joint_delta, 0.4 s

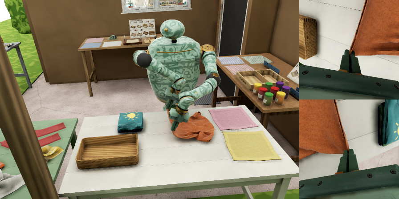R joints 116 2 -125 121 122 -84 134, 308 -80 917, 0 -34 -94, -1 -94 34, 2. L joints 81 -3 -77 52 107 -87 -104, 563 -87 919, 0 -36 -93, 1 93 -36, 3. Torso joints 329. Base. Camera 1668 -267 1736, -88 4 -48, 7 100 -5

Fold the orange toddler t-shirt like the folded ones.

R548506524525542487506498 L531520503555518474548497 T475 B500500500
